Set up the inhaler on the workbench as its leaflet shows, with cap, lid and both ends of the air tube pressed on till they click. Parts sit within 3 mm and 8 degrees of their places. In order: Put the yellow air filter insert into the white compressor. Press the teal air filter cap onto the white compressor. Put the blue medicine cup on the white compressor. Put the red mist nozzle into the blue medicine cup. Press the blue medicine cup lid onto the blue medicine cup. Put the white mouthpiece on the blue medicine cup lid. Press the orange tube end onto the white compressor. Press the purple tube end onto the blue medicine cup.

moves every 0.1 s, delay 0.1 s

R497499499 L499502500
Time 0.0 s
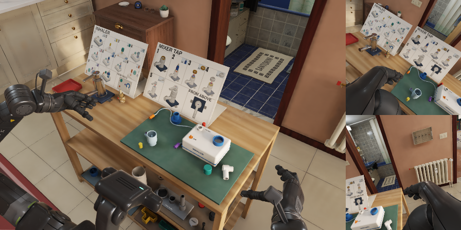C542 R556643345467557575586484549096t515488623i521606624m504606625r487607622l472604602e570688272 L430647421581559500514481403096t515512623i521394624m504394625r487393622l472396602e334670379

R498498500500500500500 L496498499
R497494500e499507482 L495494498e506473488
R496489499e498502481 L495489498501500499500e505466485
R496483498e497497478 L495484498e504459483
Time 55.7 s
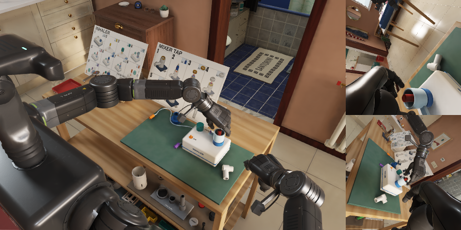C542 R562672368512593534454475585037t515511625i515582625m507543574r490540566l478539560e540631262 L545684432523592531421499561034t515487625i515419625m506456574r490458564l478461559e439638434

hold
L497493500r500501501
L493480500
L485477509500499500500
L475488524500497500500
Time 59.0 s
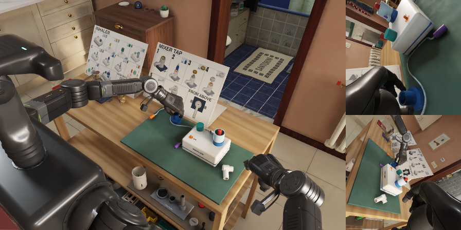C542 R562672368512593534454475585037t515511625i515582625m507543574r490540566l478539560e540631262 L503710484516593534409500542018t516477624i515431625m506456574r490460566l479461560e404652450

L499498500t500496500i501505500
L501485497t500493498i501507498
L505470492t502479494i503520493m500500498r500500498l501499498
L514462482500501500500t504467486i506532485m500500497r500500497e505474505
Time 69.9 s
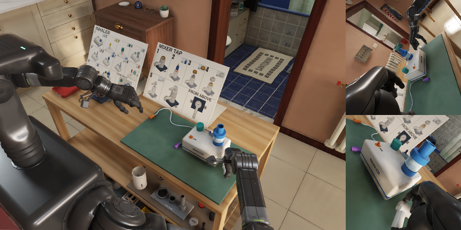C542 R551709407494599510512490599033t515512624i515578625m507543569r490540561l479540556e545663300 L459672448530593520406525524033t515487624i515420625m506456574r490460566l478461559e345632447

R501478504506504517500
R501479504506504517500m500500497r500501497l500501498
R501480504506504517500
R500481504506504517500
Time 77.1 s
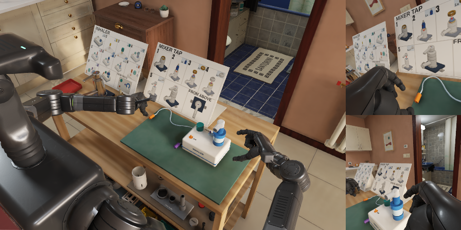C542 R555671399437564544523461589056t515499625i516595626m507543574r490540566l479539560e542667292 L468695478526593526514523404023t515479624i515427625m506456575r490460566l478461559e380663449

R502499482500494482500 L502509510495482496500
R501499482500495483500 L502508510496482496500
R501499482500495483500 L502508510496482496500
R501500482499494483500 L502509510495483496500
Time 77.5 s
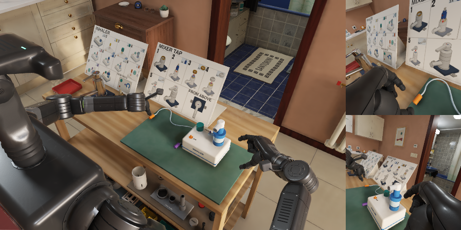C542 R557671391452578540505457590056t515499625i516595626m507543574r490540566l479539560e542663286 L470699483524593526541515410023t515479624i515427625m506456575r490460566l478461559e389666447

R501500482499494482500 L502509511495483496500
R501500481500494482500 L502509511496482496500e522498497
R501500481500494483500 L502509510496483496500
R501500481500494483500 L502512509496486497500
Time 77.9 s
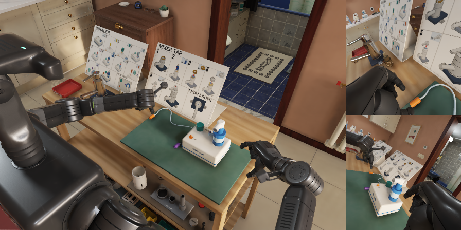C542 R559671384469588536489459590056t515499625i516595626m507543574r490540566l479539560e542659280 L471702487523594525560506421023t515479624i515427625m506456575r490460566l478461559e398668445

R501500482500494483500 L501515507497490498500
R501500482500495483500e498481480 L500511504499495499500
R500501482500495483500e497479479 L499504501500498499500
R500501483500495485500e497479482
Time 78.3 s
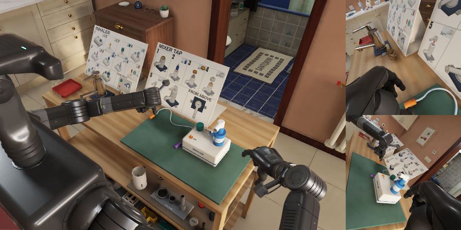C542 R561672375492594534469465588056t515499625i516595626m507543574r490540566l479539560e541652272 L472707490522594525574500433023t515479624i515427625m506456575r490460566l478461559e404669443

R500501486500495487500 L499500500
R500501490500497491500
R499501494500498494500
R499500496500499496500
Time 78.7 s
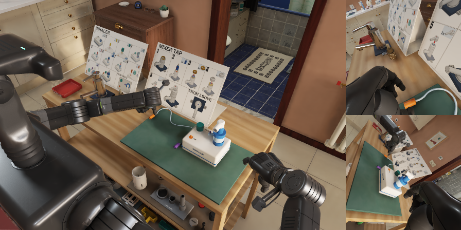C542 R562672369508594534457472586056t515499625i516595626m507543574r490540566l479539560e540645264 L472707490522594525575500434023t515479624i515427625m506456575r490460566l478461559e404669443

R499500496500499496500
hold
hold
hold
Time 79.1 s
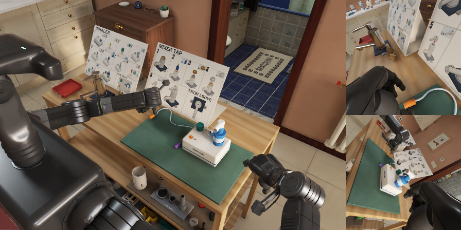C542 R562672368512593534455475585056t515499625i516595626m507543574r490540566l479539560e539642262 L472707490522594525575500434023t515479624i515427625m506456575r490460566l478461559e404669443

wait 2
L498501501
R498500499
hold
R498501500
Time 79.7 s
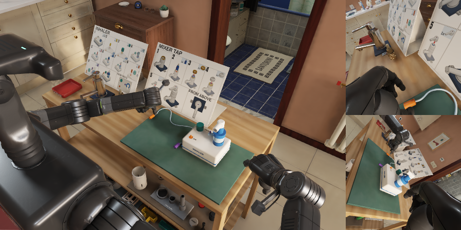C542 R562672368512593534455475585056t515499625i516595626m507543574r490540566l479539560e539642262 L472707490522594525575500434023t515479624i515427625m506456575r490460566l478461559e404669443

R498501500
L499502500t500496500i500502500
L500509501t500494500i500504500
L501517502
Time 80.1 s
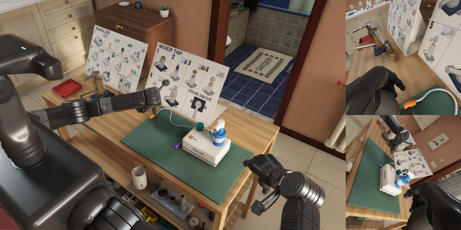C542 R562672368512593534455475585056t515499625i516595626m507543574r490540566l479539560e539642262 L472707490522594525575500434022t515479624i515427625m506456575r490460566l478461559e404669443

L501518503t500495500i500504500
L500516503t500496500i500503500
L500512501t500496500i500504500
L500509500t500496500
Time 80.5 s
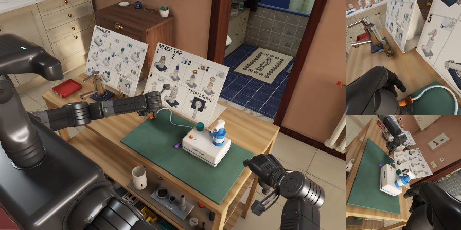C542 R562672368512593534455475585056t515499625i516595626m507543574r490540566l479539560e539642262 L472714492522594525575500434013t515472624i516432625m506456574r490460566l478461559e405671441

L499505501t500496500i500504500
L499503501t500496500i500504500
Lt500495500i500504500
Lt500494499i500504500
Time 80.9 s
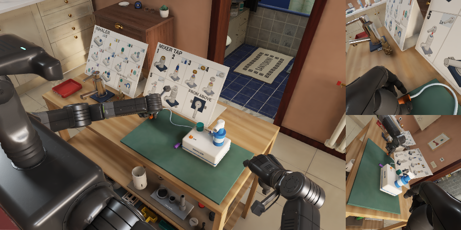C542 R562672368512593534455475585056t515499625i516595626m507543574r490540566l479539560e539642262 L473716492523594525575500434008t515469625i516435625m506456574r490460566l478461559e405672441

Lt500494499i500504500
L498501501t500493499i500504500
L497487501t500496499i500502499
L495472501500502500500t500493497i501507497m500500498r500499498l501500499e493487510
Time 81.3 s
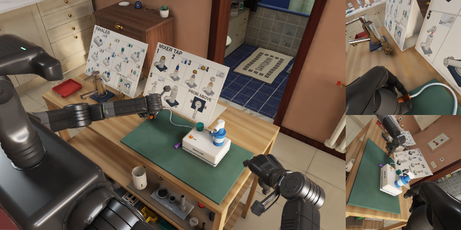C542 R562672368512593534455475585056t515499625i516595626m507543574r490540566l479539560e539642262 L473716492523594525575500434003t515466625i516439626m506456574r490460566l478461559e405672441

L487470501500508500500t500492497i501508497m500500497r500500497l501500497e477487514
L476480500500515500500t500495499i500505499m500500497r500500497
L470492500500518500500t501495499m500500497r500500497l500500497
L469499500500519500500i501505499m500500497r500500497
